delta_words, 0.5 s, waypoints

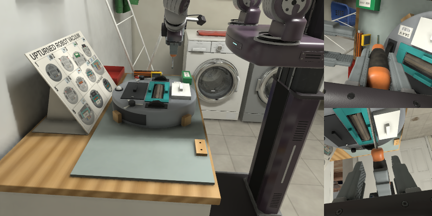R 55 182 957, -5 70 -71, 100 1 -6, 46. L 51 195 891, 3 75 66, -4 66 -75, 30. Base. Camera 436, 1 46 89, 100 -3 0

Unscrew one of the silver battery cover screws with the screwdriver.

R near 4 tipaway 0 L near 4 tipaway 1 close 10 B500501500
